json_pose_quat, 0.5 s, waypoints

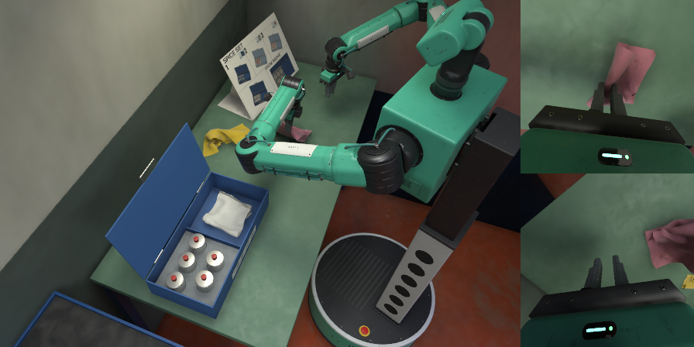R 529 -237 997, -1 0 -100, 1 100 0, 20. L 564 -16 939, 0 1 -100, 32 -95 0, 11. Base. Camera -140 946 2135, 42 -46 -78, -75 -66 -1
{"right": {"position": [0.529, -0.237, 0.997], "rotation": [0.003, -0.003, -1.000, -0.002], "gripper": 0.020}, "left": {"position": [0.564, -0.016, 0.939], "rotation": [0.003, -0.987, -0.160, -0.001], "gripper": 0.011}, "base": [0.000, 0.000, 0.000]}

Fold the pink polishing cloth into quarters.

{"right": {"position": [0.528, -0.237, 0.997]}, "left": {"position": [0.565, -0.002, 0.989], "rotation": [0.003, -0.996, -0.092, 0.003], "gripper": 0.007}}
